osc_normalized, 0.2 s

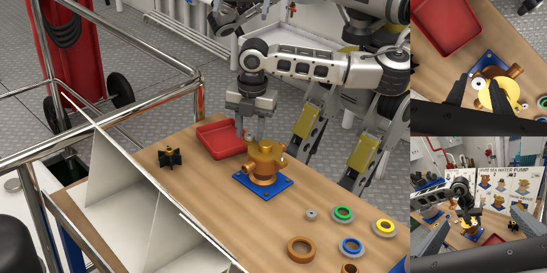R 423 -97 339, 73 61 -29, 64 -77 -1, 110. L 535 73 114, 0 1 -100, -49 87 0, 40. Base. Camera 1190 721 777, -50 -63 -59, -78 63 -1

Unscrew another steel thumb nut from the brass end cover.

[0.000, 0.000, 0.000, 0.000, 0.000, 0.000, -1.00, -0.001, 0.001, -0.009, 0.000, 0.000, 0.000, 0.28, 0.000, 0.000, 0.000]
